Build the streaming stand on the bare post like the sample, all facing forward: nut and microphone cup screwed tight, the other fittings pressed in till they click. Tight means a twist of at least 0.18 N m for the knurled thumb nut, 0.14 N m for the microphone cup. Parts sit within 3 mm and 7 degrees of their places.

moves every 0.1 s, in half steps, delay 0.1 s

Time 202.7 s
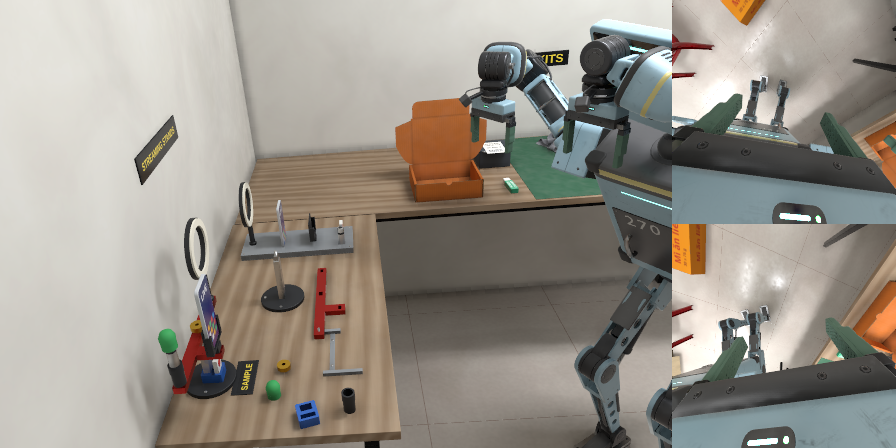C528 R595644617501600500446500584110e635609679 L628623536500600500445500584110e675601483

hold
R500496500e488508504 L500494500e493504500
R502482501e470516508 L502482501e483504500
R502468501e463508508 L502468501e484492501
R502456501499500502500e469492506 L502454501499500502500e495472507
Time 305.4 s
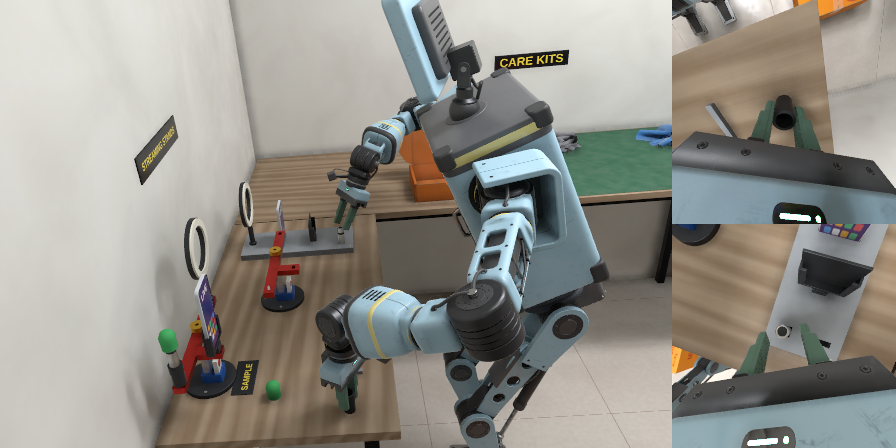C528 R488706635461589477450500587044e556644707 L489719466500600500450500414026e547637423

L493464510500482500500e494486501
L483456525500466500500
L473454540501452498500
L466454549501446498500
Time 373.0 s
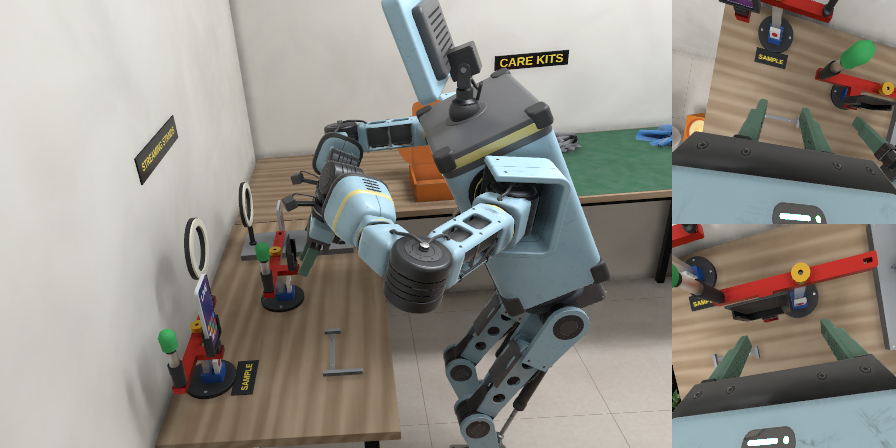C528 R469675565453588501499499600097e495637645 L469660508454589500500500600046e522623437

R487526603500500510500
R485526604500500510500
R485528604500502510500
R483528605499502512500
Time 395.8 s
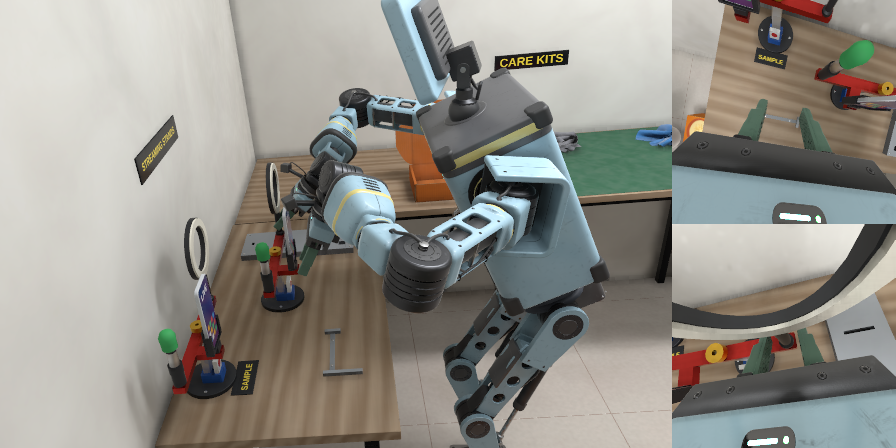C528 R447680600430571501500499600036e506623672 L469660508454589500500500600046e522623438

R567476505499500484500
R576474513500500478500
R580474521501500474500
R567478519500500476500
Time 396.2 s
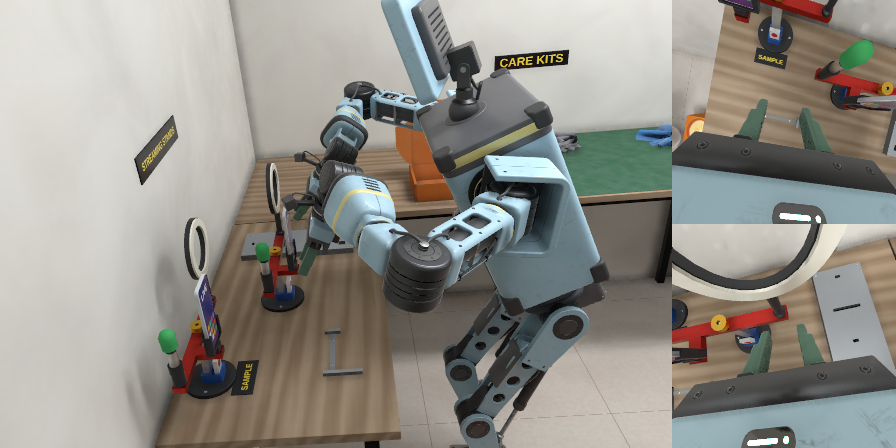C528 R461675602439579500500500600036e509620675 L469660508454589500500500600046e522623437

R545486516501500481500e518480520
R523494509500500490500e510486510
hold
hold
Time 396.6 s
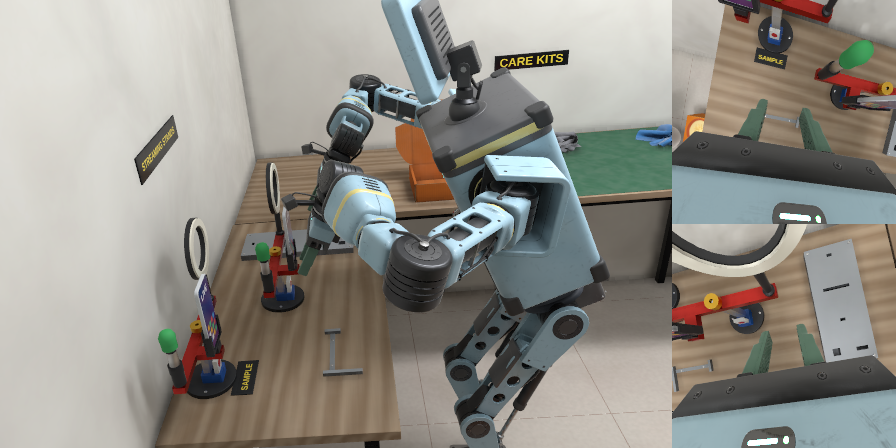C528 R469673605448586500500500600036e513616680 L469661508454589500500500600046e522623437

hold
hold
hold
hold
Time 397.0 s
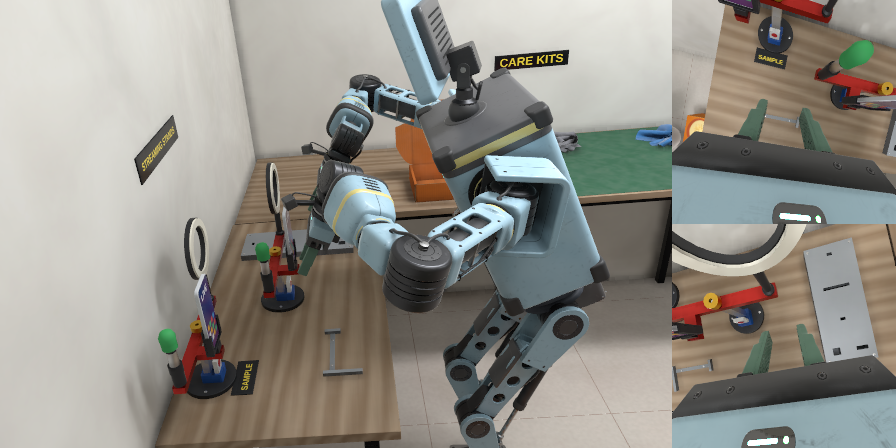C528 R469673604448585500500500600036e513616680 L469660508454589500500500600046e522623437

hold
hold
hold
hold
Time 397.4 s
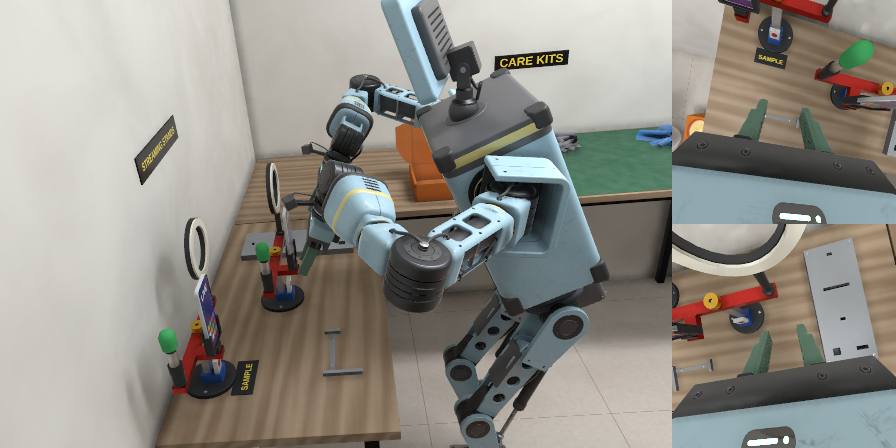C528 R469673604448585500500500600036e513616680 L469660508454589500500500600046e522623438

done
